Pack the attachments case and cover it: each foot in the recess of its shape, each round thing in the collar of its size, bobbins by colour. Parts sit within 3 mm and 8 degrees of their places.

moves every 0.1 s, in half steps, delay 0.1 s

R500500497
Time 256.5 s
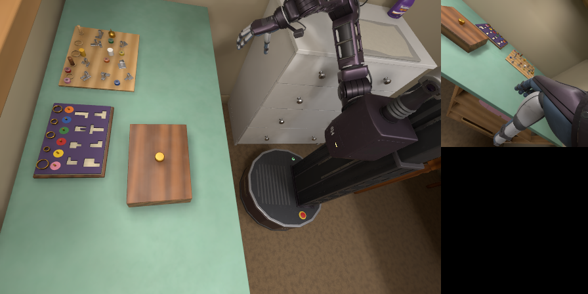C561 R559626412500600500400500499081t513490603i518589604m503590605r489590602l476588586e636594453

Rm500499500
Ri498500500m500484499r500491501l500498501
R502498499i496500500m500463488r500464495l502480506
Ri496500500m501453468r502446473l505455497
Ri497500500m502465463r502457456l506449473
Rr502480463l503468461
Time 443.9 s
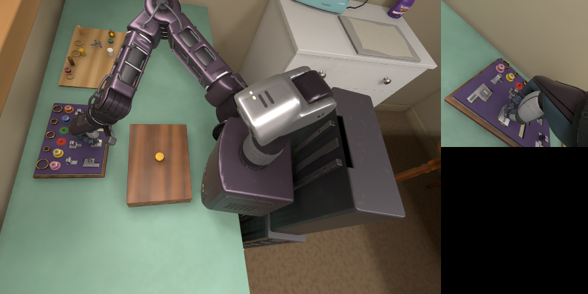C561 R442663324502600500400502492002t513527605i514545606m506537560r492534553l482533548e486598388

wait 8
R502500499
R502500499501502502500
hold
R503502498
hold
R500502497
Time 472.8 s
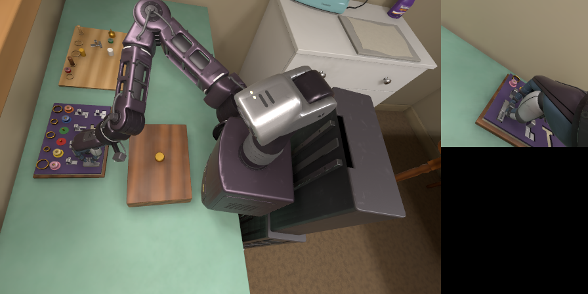C561 R444664311487598483401486494001t513529605i514548606m505537559r491534553l482533547e481601382

R502500499487498507500
R502500499491498504500
hold
hold
hold
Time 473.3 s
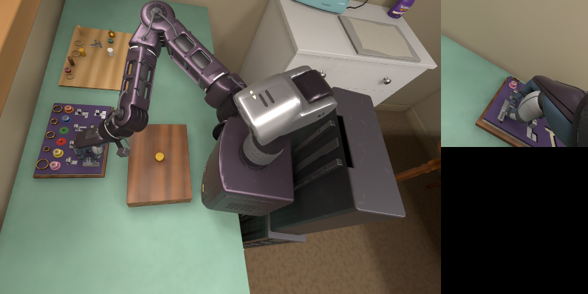C561 R444664311485596475402482493001t513529605i514548606m505537559r491534553l482533547e484604387

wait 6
R500498497506502498500
R499498496513504493500e486474478
R501498494516506491500
R501498494514506492500
R500500497509504496500
hold
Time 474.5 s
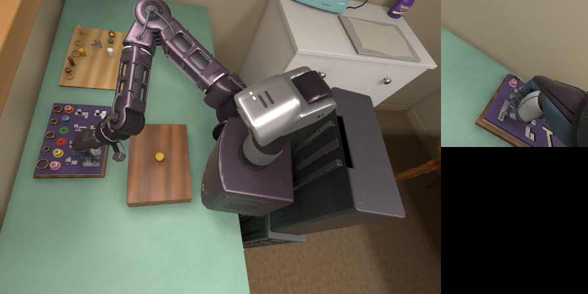C561 R444664310489598484401488495001t513529605i514548606m505537559r491534553l482533547e481600382

R502502499
R502502499
R502504499
R502504499
R500504497
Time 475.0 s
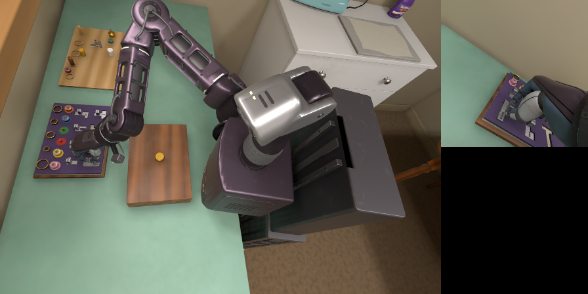C561 R444664311489598486401488496001t513529605i514548606m505537559r491534553l482533547e480600381

R500504497
R500504497
hold
hold
R502502499
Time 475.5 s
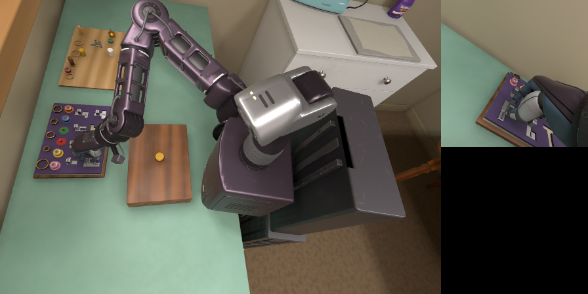C561 R444665310489598486401488496001t513529605i514548606m505537559r491534553l482533547e480600381

hold
hold
hold
R502502499500498500500
hold
hold
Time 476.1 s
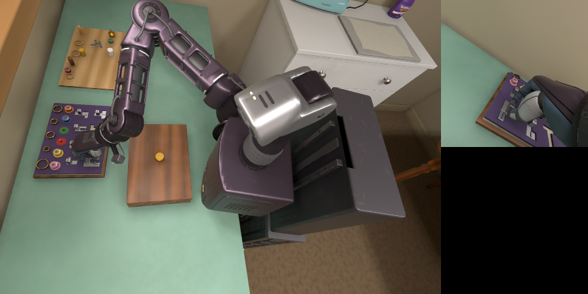C561 R444665310489598485401488495001t513529605i514548606m505537559r491534553l482533547e480600381

hold
R502504496
hold
R502506499
R502506499
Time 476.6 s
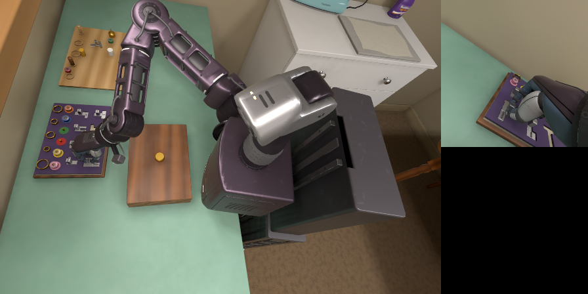C561 R444665310489598485401488495001t513530605i514549606m505537559r491534553l482533547e480601381

hold
Rt499503499i501495498
hold
hold
hold
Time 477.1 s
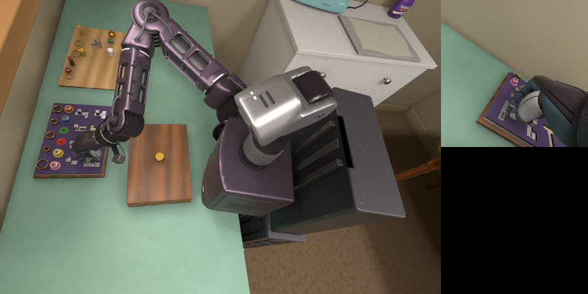C561 R444665310489598485401488495000t513530604i514549606m505537559r491534553l482533547e480601381

hold
R502500499
R502496499
R502492499497498500500
R502490499494498502500
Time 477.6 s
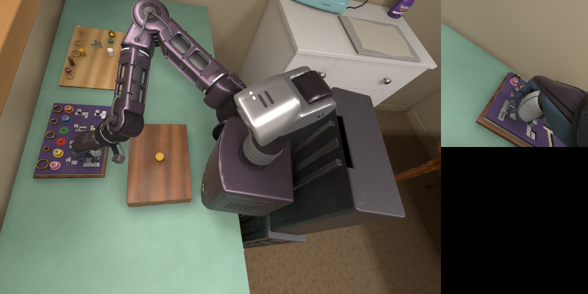C561 R444665310489598485401488495001t512529604i514549605m505537559r491534553l482533547e480601381

R501492502491498504500
R501498502491498504500
R503500500491496504500
R502500499492496503500
R502498499494498502500
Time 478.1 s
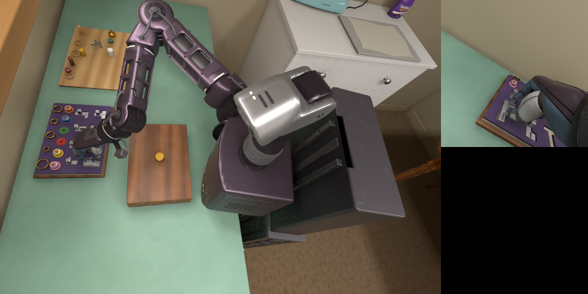C561 R445664311487597478401485493001t512529604i514548605m505537559r491534553l482533547e483603385

hold
Rt502504499i500496499
hold
hold
hold
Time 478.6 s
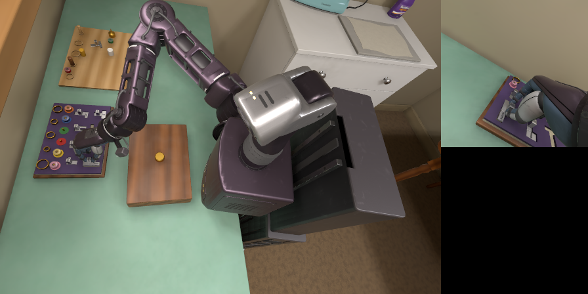C561 R444664311487596476401485493001t513529605i514548605m505537559r491534553l482533547e484604387

hold
hold
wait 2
R500488500e503484498
R499476506
R494468526
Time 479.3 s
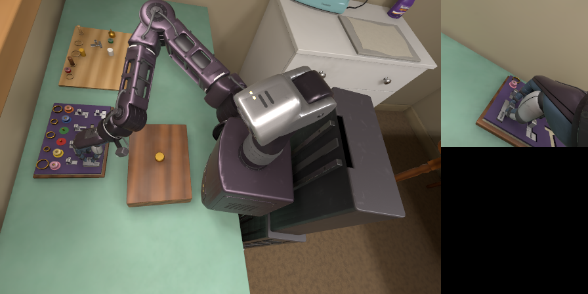C561 R444663311487596476401485493001t513529605i513548605m505537559r491534553l482533547e484603386

R488470551502502499500
R479474580503504498500
R473478596503504498500e573488556
R472484604503504498500e576492554
R472488607503504498500e575508552
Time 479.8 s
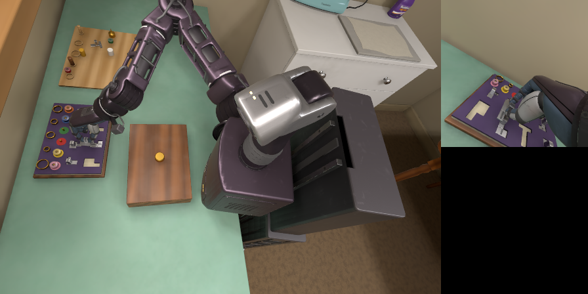C561 R441657326488597477401486495001t513529605i513548605m505537559r491534553l482533547e496598396

R473494609503504498500e567522545
R471496610503504498500e559526536
R471500610505504496500e547530528
R470502608505504496500
R473508609505504496500
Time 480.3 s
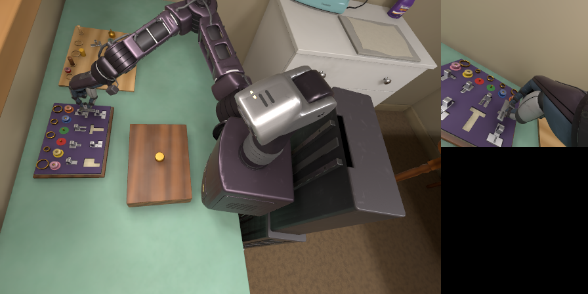C561 R433655353489597480401488498001t513529605i513548605m505537559r491534553l482533547e512603406

R472508607504504499500t499504499
R473514606504504499500
R472520604505504496500
R475528598505504496500
R476530586503504498500
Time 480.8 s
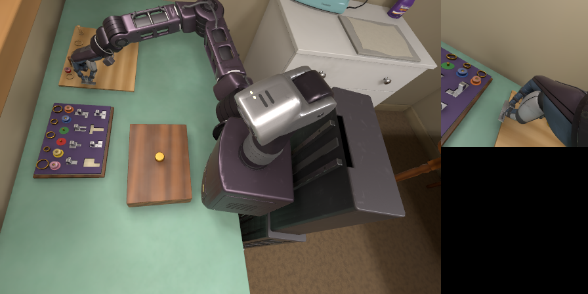C561 R426659381491598483400491501001t512529605i513548605m505537559r491534553l482533547e516607409

R485534561e488508497
R491534536503502500500
R498526514
R500516503
R500506497
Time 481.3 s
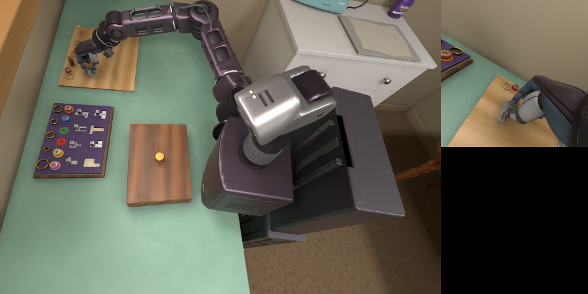C561 R423667395492598484400492503001t512529605i513548605m505537559r491534553l482533547e514609408

Rt502504499
hold
hold
R500500497t500502500i500498500
Rt499500500i500501500
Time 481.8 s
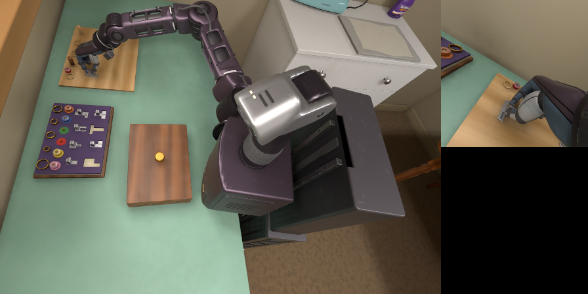C561 R423668395492598485400492503001t513529605i513548605m505537559r491534553l482533547e514610408

Rt499498500i500502500
R502500499t500496500i500504500
Rt500496500i500504500
R502496499i499504500m500500501r500500501l500500501
R500484497m500500502
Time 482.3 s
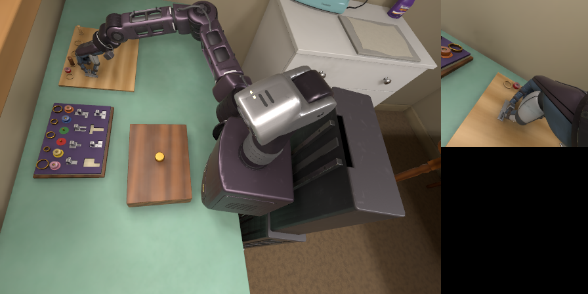C561 R423668395492598485400492503006t512525605i513551606m505537559r491534553l482533547e514610408

R500470497r500500502
R502464499t501500500l500500501
R502466499m500500501l500500501
R500478497r500500501
Rl500500501
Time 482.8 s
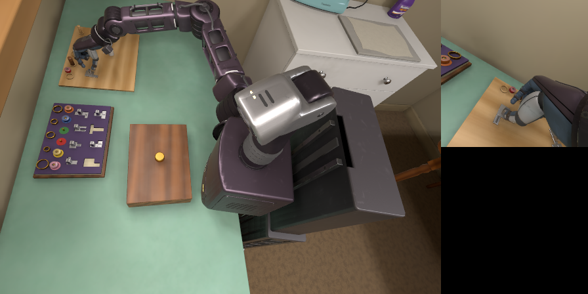C561 R423662395492598485400492503009t513524605i513554606m505537562r491534554l482533549e515608408

hold
hold
R499496498503498498500i500501500
R496496498509498496500
R495502496514496492500
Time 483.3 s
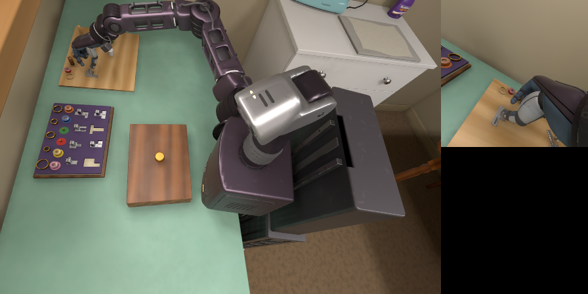C561 R422661395493599486400493502009t513524605i513554606m505537562r491534555l482533550e514608408

R496512495519494491500
R498518497519494491500
R499520496515496494500
R500518497509498496500
R500516497
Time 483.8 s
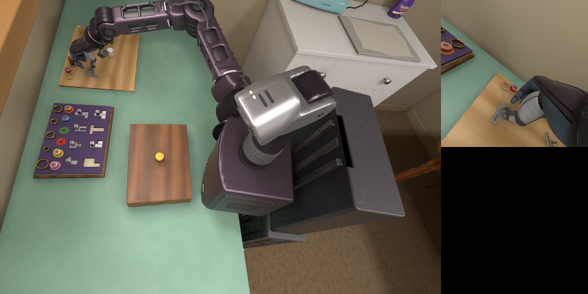C561 R421665395500600499400500498009t513524605i513555606m505537562r491534555l482533550e510606406

R502512499
R500510497
hold
R500502497
hold
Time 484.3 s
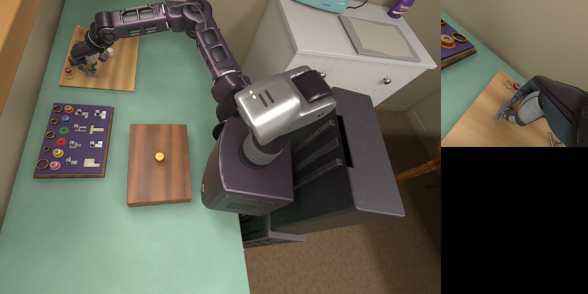C561 R421668395500600500400500497009t513524605i513555606m505537562r491534555l482533550e509607406

hold
R502498499
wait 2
R503498498t500507500i501494500
R506500498
Rt499507500i500494500
Rt499507500i500494500
Rt500504499i500496499
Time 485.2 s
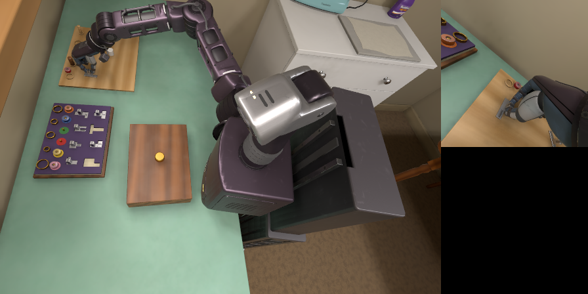C561 R422668395500600500400500497001t513530605i513550606m505537562r491534555l482533550e509607406

Ri501495498m500500499r500500499l501500499
Rm500500498r500500498l501500498
R502498499t501504498i501496498
R502488496m500500498
R504474492
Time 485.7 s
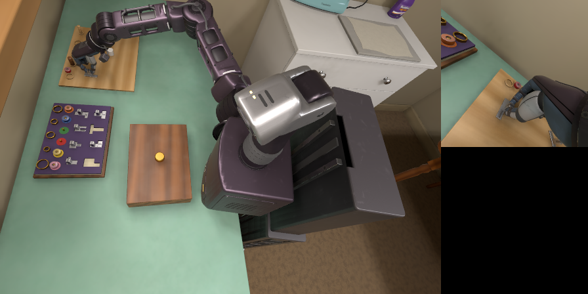C561 R422668395500600500400500498001t513530605i514549606m505537560r491534553l482533548e510607406

R508462474
R512458452
R520460421500498500500
R525466402500496500500
R528476393
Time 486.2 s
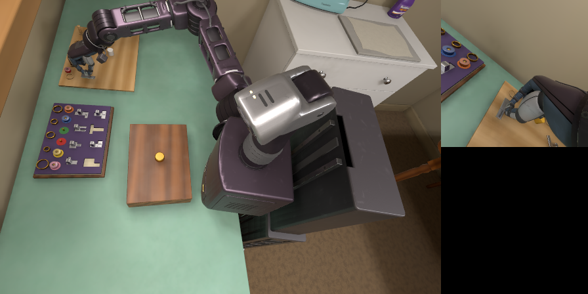C561 R425659384500600500400500497001t513530605i514549605m505537560r491534553l482533548e511605406

R528480388500496500500
R529488387
R529490387499496498500
R529494387e461474474
R529496387500496500500
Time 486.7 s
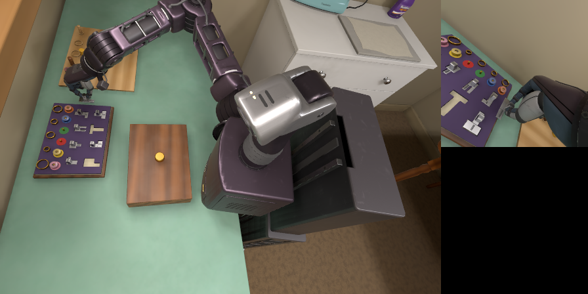C561 R432655356500600500400500494001t513530605i514549605m505537560r491534553l482533548e506601403

R529500387500496500500
R530504389
R529506387499498498500e436482443
R529510390500496500500e436484435
R528516396500496500500e437490430
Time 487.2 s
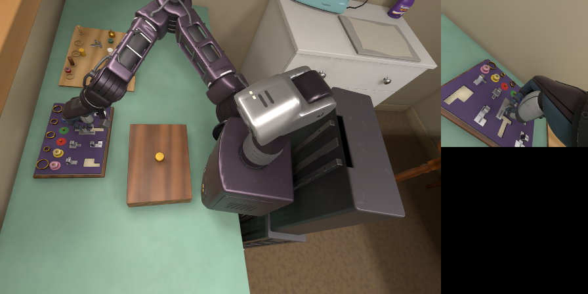C561 R439656329500600500400500492001t513530605i514549605m505537560r491534553l482533548e492596392

R526520407
R519524431
R513524453
R506522478
R503514490
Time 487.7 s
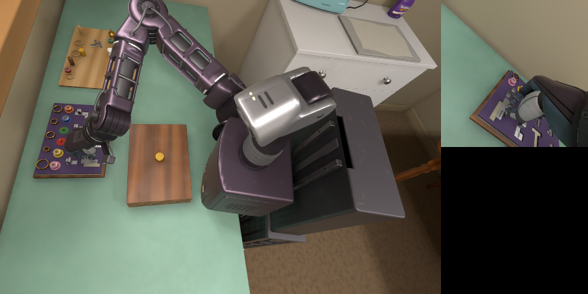C561 R444661311500600500400500490001t513530605i514549605m505537560r491534553l482533548e479596378

R502508499500498500500
R502502499
hold
hold
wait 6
R502500499499504498500
